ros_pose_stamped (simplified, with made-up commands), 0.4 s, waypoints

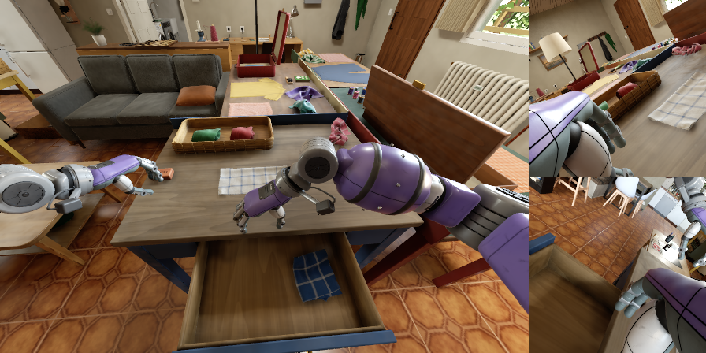R 407 -19 865, 0 0 -100, 0 100 0, 73, tips 15 2 124, 21 91 126, 4 90 125, -12 91 122. L 535 271 907, 25 -27 -93, -85 39 -34, 26, tips 15 -26 124, 21 -67 126, 4 -68 125, -13 -68 122. Base. Head -5 45. Camera 182 -7 1266, 70 -6 -71, -9 -100 0
right_pose: {position: {x: 0.4067, y: -0.0190, z: 0.8651}, orientation: {x: 0.001, y: -1.000, z: -0.002, w: 0.002}}
right_gripper: {position: 0.0730}
right_thumb: {thumb_x: 0.0148, thumb_y: 0.0025, thumb_z: 0.1243}
right_index: {index_x: 0.0211, index_y: 0.0907, index_z: 0.1255}
right_middle: {middle_x: 0.0040, middle_y: 0.0902, middle_z: 0.1251}
right_ring: {ring_x: -0.0125, ring_y: 0.0912, ring_z: 0.1217}
left_pose: {position: {x: 0.5348, y: 0.2713, z: 0.9066}, orientation: {x: -0.520, y: 0.834, z: -0.183, w: 0.033}}
left_gripper: {position: 0.0261}
left_thumb: {thumb_x: 0.0145, thumb_y: -0.0265, thumb_z: 0.1244}
left_index: {index_x: 0.0212, index_y: -0.0674, index_z: 0.1256}
left_middle: {middle_x: 0.0040, middle_y: -0.0678, middle_z: 0.1248}
left_ring: {ring_x: -0.0127, ring_y: -0.0676, ring_z: 0.1216}
base: {forward: 0.0000, left: 0.0000, turn_left: 0.000}
head: {pan: -0.087, tilt: 0.786}

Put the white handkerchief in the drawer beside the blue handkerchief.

right_pose: {position: {x: 0.5614, y: -0.0094, z: 0.8742}, orientation: {x: -0.003, y: -1.000, z: -0.002, w: -0.001}}
right_thumb: {thumb_x: 0.0149, thumb_y: 0.0026, thumb_z: 0.1244}
right_index: {index_x: 0.0211, index_y: 0.0909, index_z: 0.1255}
right_middle: {middle_x: 0.0041, middle_y: 0.0903, middle_z: 0.1251}
right_ring: {ring_x: -0.0124, ring_y: 0.0912, ring_z: 0.1216}
left_pose: {position: {x: 0.5347, y: 0.2712, z: 0.9068}, orientation: {x: -0.520, y: 0.834, z: -0.183, w: 0.033}}
left_gripper: {position: 0.0262}
left_thumb: {thumb_x: 0.0152, thumb_y: -0.0258, thumb_z: 0.1244}
left_middle: {middle_x: 0.0039, middle_y: -0.0684, middle_z: 0.1251}
left_ring: {ring_x: -0.0127, ring_y: -0.0673, ring_z: 0.1220}
base: {forward: -0.0001, left: 0.0000, turn_left: 0.000}
head: {pan: -0.087, tilt: 0.789}
